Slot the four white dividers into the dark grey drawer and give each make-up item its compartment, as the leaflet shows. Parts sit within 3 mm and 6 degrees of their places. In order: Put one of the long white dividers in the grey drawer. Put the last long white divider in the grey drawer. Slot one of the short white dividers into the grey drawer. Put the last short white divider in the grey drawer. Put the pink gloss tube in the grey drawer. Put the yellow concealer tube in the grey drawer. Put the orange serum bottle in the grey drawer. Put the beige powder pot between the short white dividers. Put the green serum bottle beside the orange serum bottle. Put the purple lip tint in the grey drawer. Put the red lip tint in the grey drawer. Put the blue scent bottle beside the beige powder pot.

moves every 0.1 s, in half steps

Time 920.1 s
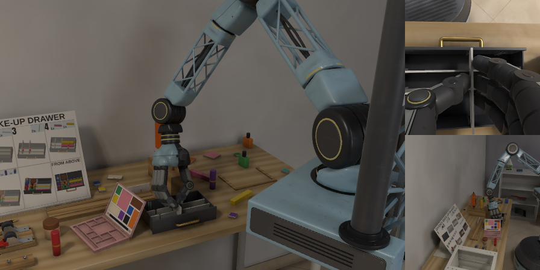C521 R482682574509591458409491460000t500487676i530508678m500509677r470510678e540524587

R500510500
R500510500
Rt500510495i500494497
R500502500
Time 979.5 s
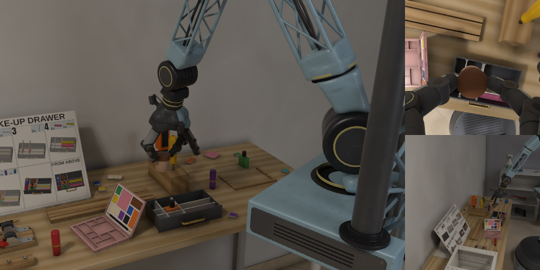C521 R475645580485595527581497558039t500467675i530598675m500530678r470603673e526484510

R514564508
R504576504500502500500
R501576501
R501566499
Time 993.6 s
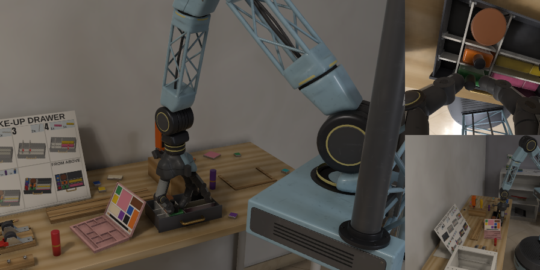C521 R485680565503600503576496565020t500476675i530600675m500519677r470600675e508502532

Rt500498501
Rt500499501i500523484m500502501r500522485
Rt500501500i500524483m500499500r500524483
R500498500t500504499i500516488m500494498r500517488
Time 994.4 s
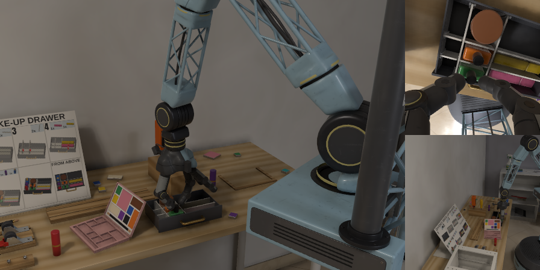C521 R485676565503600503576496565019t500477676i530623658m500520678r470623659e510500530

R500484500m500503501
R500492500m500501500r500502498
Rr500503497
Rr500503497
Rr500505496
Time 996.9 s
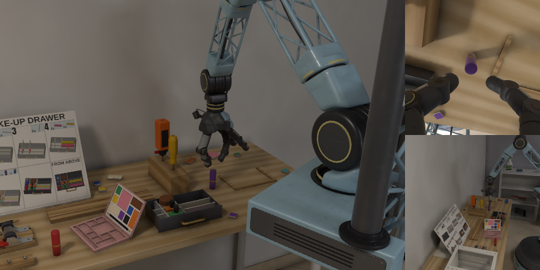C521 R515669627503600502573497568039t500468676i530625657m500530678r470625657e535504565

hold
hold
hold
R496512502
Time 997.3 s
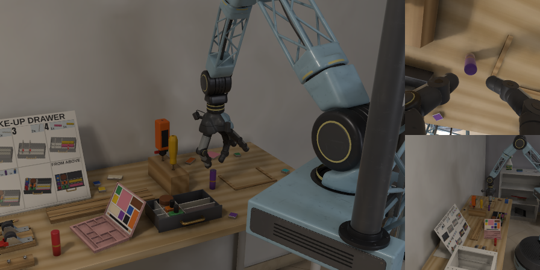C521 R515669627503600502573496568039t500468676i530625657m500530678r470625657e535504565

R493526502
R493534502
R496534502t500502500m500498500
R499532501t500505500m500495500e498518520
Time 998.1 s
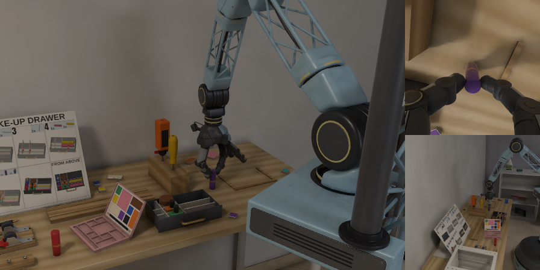C521 R513680627503600502573496568019t500478676i530625657m500520679r470625657e532511571

Rt500505498i500494505m500492497r500493506
R500502500t500505497i500493506m500489495r500493506
Rt500507498i500490508m500489496r500492506
R500498500i500493506r500492506
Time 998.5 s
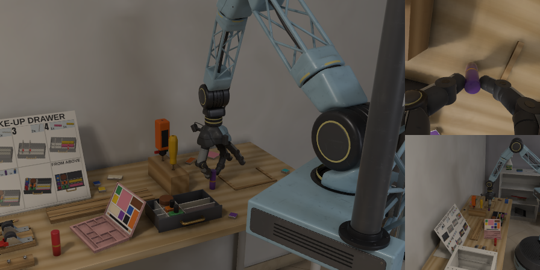C521 R513681627503600503573496568018t500478676i530613667m500519678r470616664e532511571

R500482500i500495503r500492506
R499462499500498500500i500497502r500492505
R494434492500496500500i500497502r500492505
R489414482500492500500i500494504r500492505
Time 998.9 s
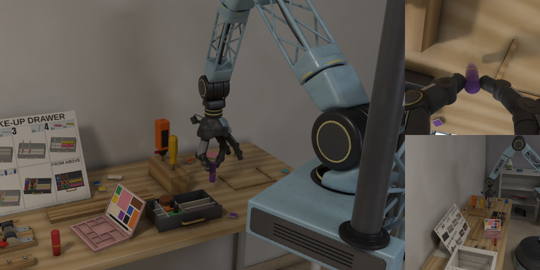C521 R513673626502600503572496569018t500478676i530609669m500519678r470608669e534506567

R473408464500482500500i500496503r500492505
R460416443499472499500i500498501r500492505
R448432427499464499500r500493504
R439446416499460499500i500502499
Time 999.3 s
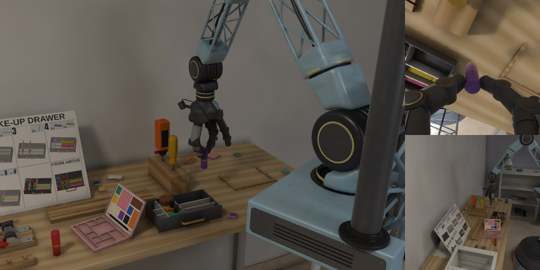C521 R504654613502600503555496584018t500478676i530605672m500519678r470599675e537494552

R438454412499456499500i500499500
R437458409499456499500
R437458409499456501500
R437458409499456501500i500496502r500499500e515472454
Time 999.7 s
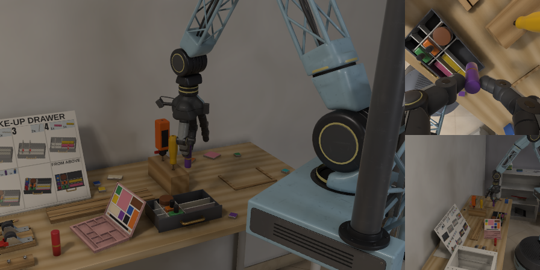C521 R490645594501600504525496597018t500478676i530603672m500519678r470597676e538486538

R438456412499456499500i500495502e516476457
R438460414499458499500
R442468421499462501500i500496502r500498500
R451480430499466501500i500495502
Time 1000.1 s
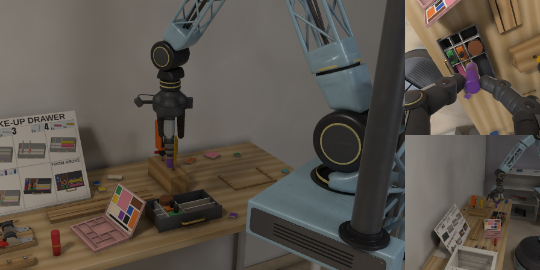C521 R478637576500600504494496600018t500478676i530598675m500519678r470595676e541482529

R460506443497472500500
R466532454499478499500
R478562471500486500500
R489582482499492501500
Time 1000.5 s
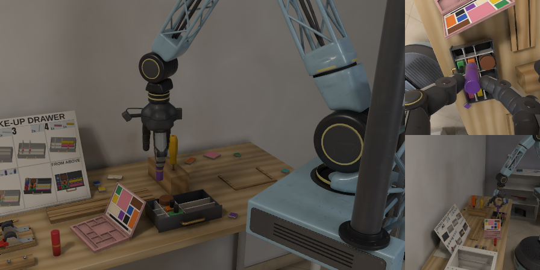C521 R471646567500600504480496598018t500478676i530594676m500519678r470594676e535484529

R496586493
R500580500
R503564500501500501500
R501550499
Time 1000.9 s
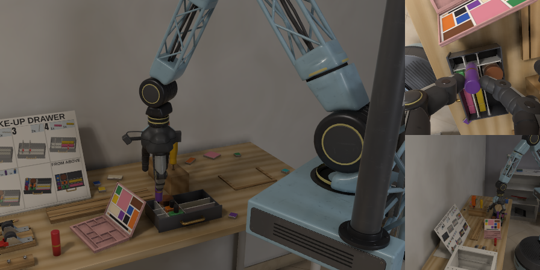C521 R471662567499600504479496598018t500478676i530594676m500519678r470594676e524492535

R500534500
R500520500
R501508501
hold
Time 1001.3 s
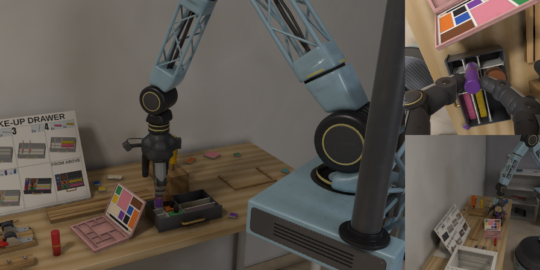C521 R471666567499600504479496598018t500478676i530594676m500519678r470594676e521495537

hold
hold
R500516500499500499500
R499534501496500499500
R499546501
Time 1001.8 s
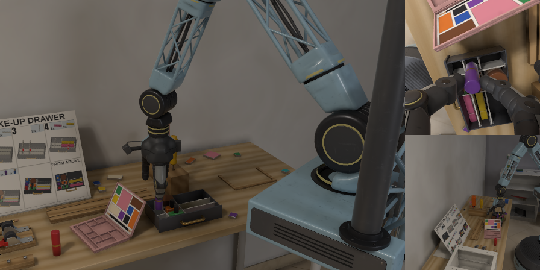C521 R471669567500600502479498598018t500478676i530594676m500519678r470594676e519498539

R501546501
R501538499
R500528500
R500520500
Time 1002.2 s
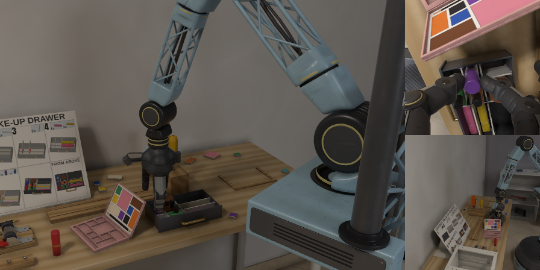C521 R471677567500600502479498598018t500478676i530594676m500519678r470594676e514503542

R500514500t500505498m500492498
R500508500t500502499m500497499
Rt500499500m500501500
hold
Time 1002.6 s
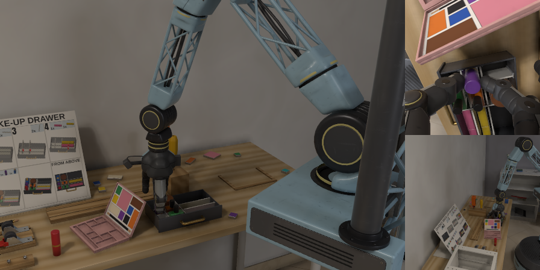C521 R471679567500600502479498598020t500477676i530594676m500520678r470594676e512504543

Rt500499500m500501500
Rt500499500
Rt500496500i500502499m500503500r500502499
Rt500496500m500503500
Ri500504498r500504498
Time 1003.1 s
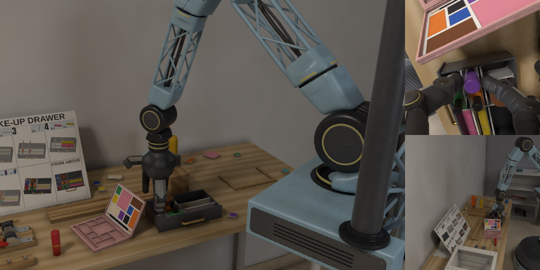C521 R471679567500600502479498598024t500475676i530595676m500522678r470595676e512504543

Ri500514492r500516492
Ri500520488r500520489
Ri500518489
Ri500513492r500514490
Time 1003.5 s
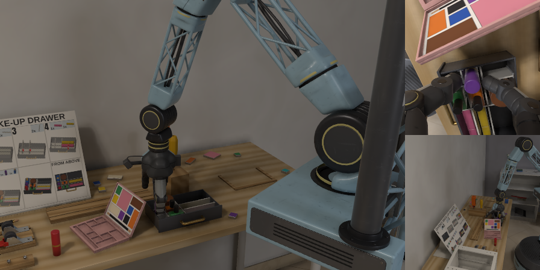C521 R471679567500600502479498598028t500473676i530610668m500524678r470611667e512504543

Ri500509494r500511492
Ri500508494
R500498500r500504496
R500482500i500503497
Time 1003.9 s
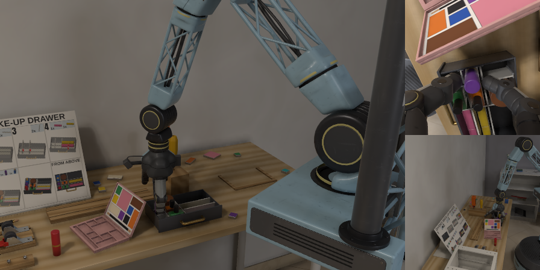C521 R471679567500600502479498598028t500473676i530623658m500524678r470622659e512504543

R499462499r500503497
R493436496500502500500
R483420489501506501500t500499500i500504497m500502500r500505496e544452467
R465424476502512504500t500496500m500505500r500505496e531458455
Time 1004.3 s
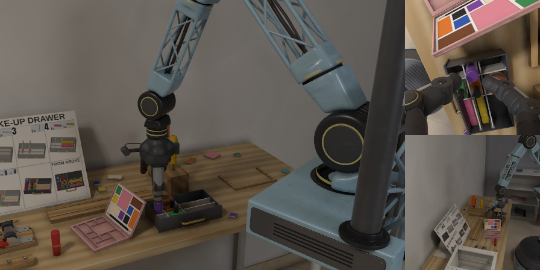C521 R469667566499600503481497598029t500473676i530622660m500524678r470621660e519496538

R446442464503518506500t500495500i500503497m500506500e508472445
R425470449504524507500m500504500r500501499e481490438
R412488442506530511500r500501499
R409500437505530513500
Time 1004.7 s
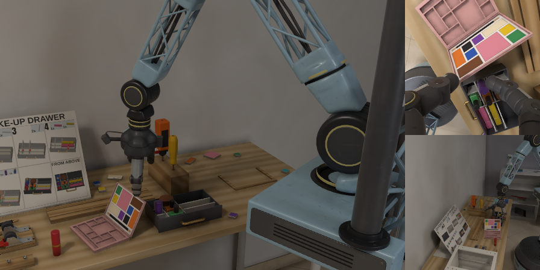C521 R455659556494600506499494600038t500468676i530625657m500530678r470623658e517493525

R409502437505530513500
R407504438505530513500
R406504437505532515500
R407504435505532515500
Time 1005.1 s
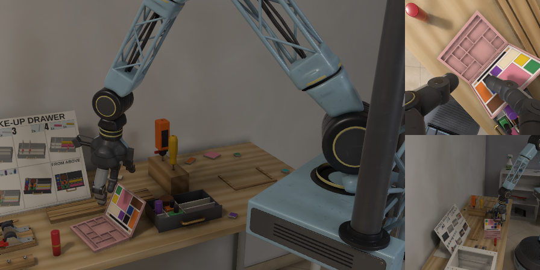C521 R435660543487598511523492597039t500468676i530625657m500530678r470623658e506497510

R406502434503530517500
R407502438502528515500
R417502445500526514500
R432504453502522513500
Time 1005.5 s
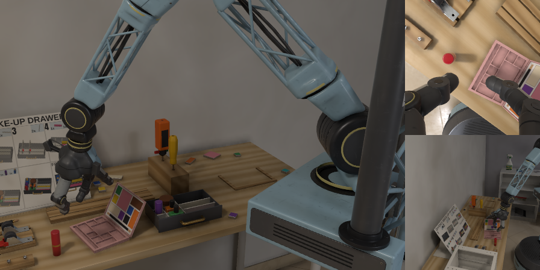C521 R415660530480597516544494590039t500468676i530625657m500530678r470623658e497504493

R445508462502518510500
R459520473500512508500
R478534485500506506500
R491534495
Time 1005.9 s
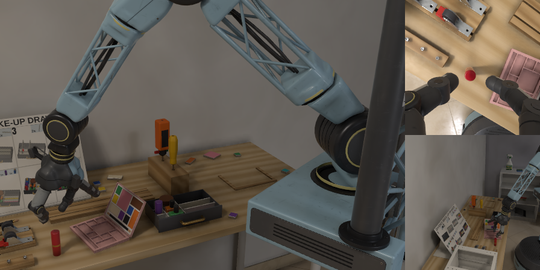C521 R406665524477595519553496585039t500468676i530625657m500530678r470623658e492510484

R497524497500502503500
R500514500
R501506501500500500500
hold
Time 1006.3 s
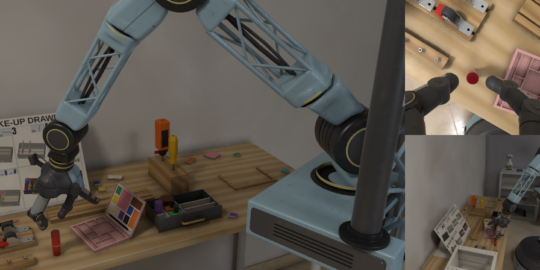C521 R406668523476595519554497584039t500468676i530625657m500530678r470623658e490512484

hold
R503502500
R503514500
R504526501
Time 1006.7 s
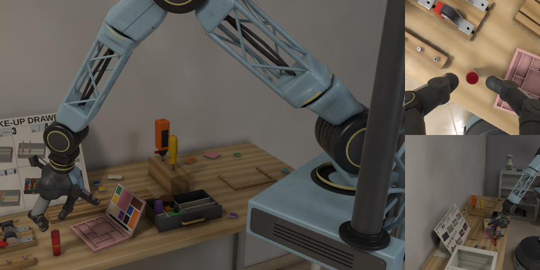C521 R406670523476595519554496584039t500468676i530625657m500530678r470623658e489513484

R501532501
R503534500t500502500m500498500
R503534500t500506500m500494500
R501530501t500509500m500491500
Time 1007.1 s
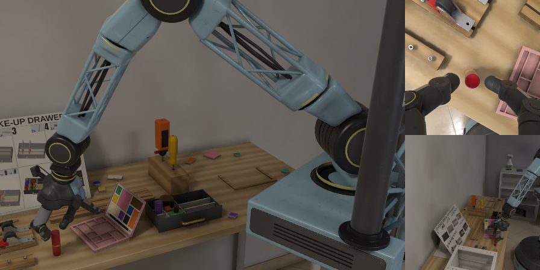C521 R406677524476595519554496584033t500470676i530625657m500527678r470623658e486517484

R500520500t500511500m500489500
R500512500m500493500
Rt500504499i500498502m500494498r500500499
R501502501t500505498i500493506m500490496r500497503
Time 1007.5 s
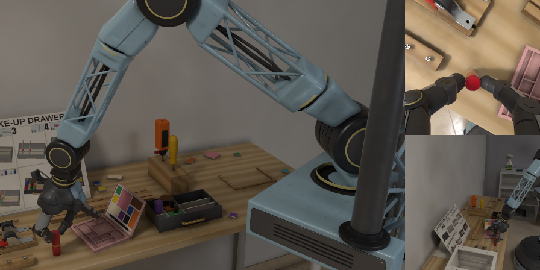C521 R406680523476595519554496584019t500478676i530624657m500520678r470622660e484519485

Rt500506497i500493506m500488495r500492506
Ri500492506m500489496r500492506
R501496501t500507498i500492506r500492506
R503484503i500492506r500492505e510486507
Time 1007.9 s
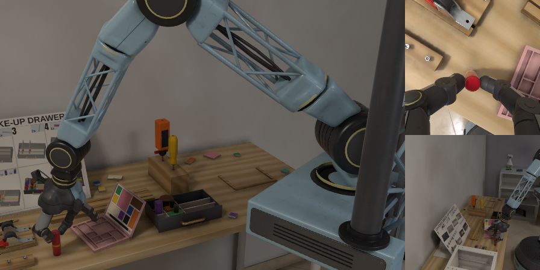C521 R407679524476595519554496584018t500478675i530615665m500519678r470613667e484519485

R512470505i500492505r500492505e519474509
R532462516i500492505r500492505
R553460528i500492505r500492505
R575456540i500492505r500492504
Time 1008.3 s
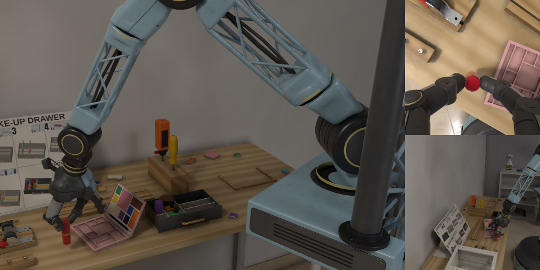C521 R415671528476595519554497584018t500478676i530605671m500519678r470603673e490512488

R591450546i500492505
R596446549500502500500
R598446550i500496502r500496502
R596448549
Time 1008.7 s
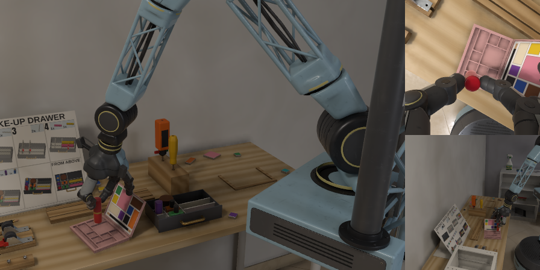C521 R435660538475595520554497584018t500478676i530598675m500519678r470597675e504498495

R598448550
R598448550
R596448549500502497500i500498500r500499500
R594450549
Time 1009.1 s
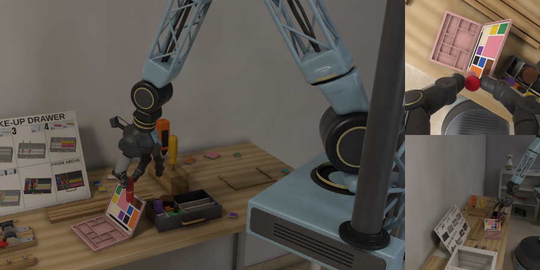C521 R456649549476595520555497584018t500478676i530596676m500519678r470595676e522486503

R589454545
R581472543
R569496537500502500500
R550526528
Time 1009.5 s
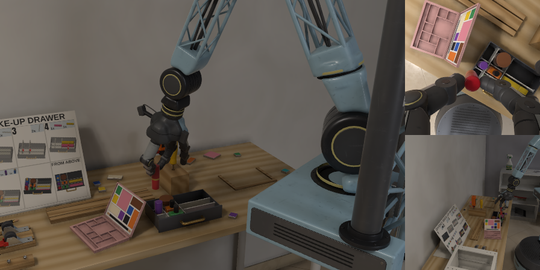C521 R472645557475595520555497583018t500478676i530595676m500519678r470595676e536479509

R535548519
R519556509
R507552504
R503536500
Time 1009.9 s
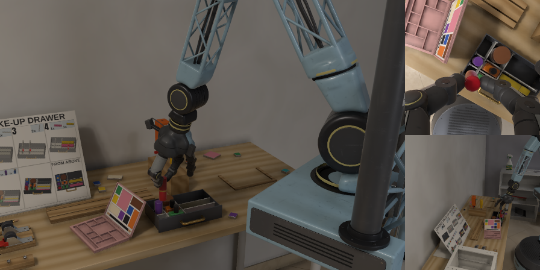C521 R476655559476595520555497583018t500478676i530595676m500519678r470595676e530484517

R500522500
R500510500
hold
hold
hold
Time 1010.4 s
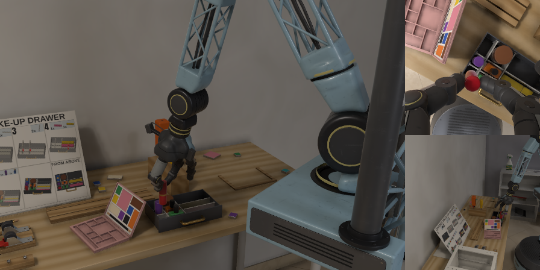C521 R476658559476595520556497583018t500478676i530595676m500519678r470595676e527485519

R501512501499500499500
R500528503
R500542503
R501546501
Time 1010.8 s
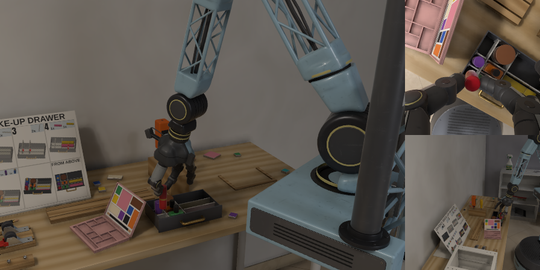C521 R476663559477595519555497583018t500478676i530595676m500519678r470595676e523488522

R500546500
R500546500e461532524
R500542500e465530520
R500534500e471526517
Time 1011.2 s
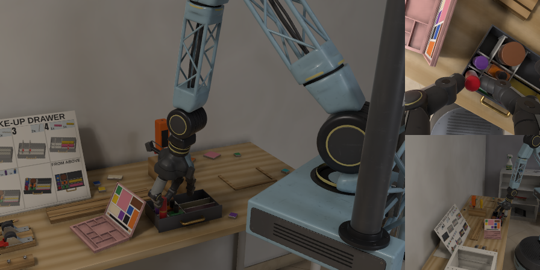C521 R476673560477595519555497583018t500478676i530595676m500519678r470595676e515495527

R501524499e478518512
R501518499e483514509
R503516500e488512508
R501512501t500505498i500499501m500492498e492510506
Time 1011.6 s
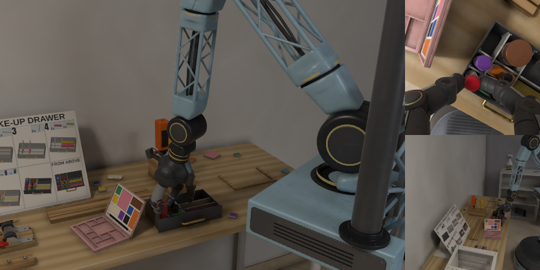C521 R476678559477595519556497583018t500478676i530595676m500519678r470595676e511499530

R500506500t500502499i500499500m500497499e496506502
R500502500t500499500i500500499m500501500e499502501
Ri500501500
Rt500499500i500501500m500501500
